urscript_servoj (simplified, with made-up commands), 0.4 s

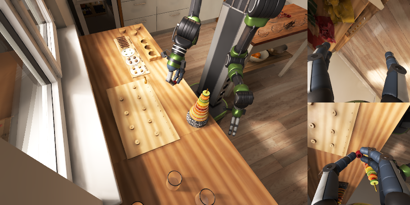R joints -44 54 75 -15 -92 -156, 591 234 1071, -2 5 -100, -97 -26 1, 8, tips 0 -14 145, 12 12 147, -12 11 146. L joints 48 -14 115 -10 -112 -15, 289 478 717, 31 34 -89, -76 -47 -45, 126, tips 0 75 145, 12 -74 147, -12 -74 147. Torso joints 555. Base. Camera 974 661 1640, -32 -52 -79, -85 53 0
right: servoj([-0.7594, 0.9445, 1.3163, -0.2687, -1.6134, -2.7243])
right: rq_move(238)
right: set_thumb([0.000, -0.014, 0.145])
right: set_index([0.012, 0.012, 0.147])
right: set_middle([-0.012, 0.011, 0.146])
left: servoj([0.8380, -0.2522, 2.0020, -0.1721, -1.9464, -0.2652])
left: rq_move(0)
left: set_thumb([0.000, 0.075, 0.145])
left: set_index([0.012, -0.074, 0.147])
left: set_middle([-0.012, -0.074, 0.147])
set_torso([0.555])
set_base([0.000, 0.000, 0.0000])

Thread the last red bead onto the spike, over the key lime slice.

right: servoj([-0.9114, 1.0763, 1.1949, -0.2880, -1.6209, -2.6931])
right: rq_move(255)
right: set_thumb([0.000, -0.009, 0.143])
right: set_index([0.012, 0.005, 0.145])
right: set_middle([-0.012, 0.006, 0.144])
set_base([0.000, 0.000, -0.0002])
